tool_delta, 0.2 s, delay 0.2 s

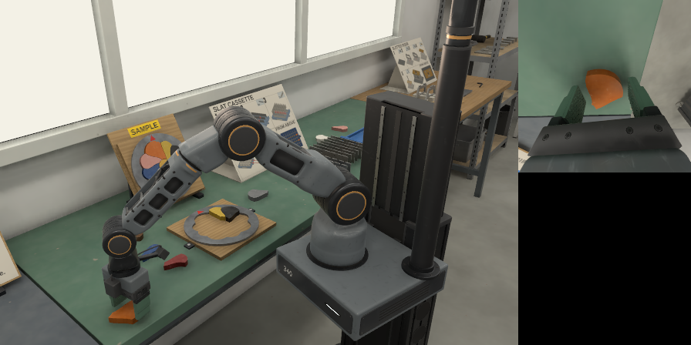R -312 725 822, -1 100 -1, 84 1 -55, 69. Base. Camera 755, -1 43 90, 100 2 0

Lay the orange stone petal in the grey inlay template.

R500500508500500500465 B500500500
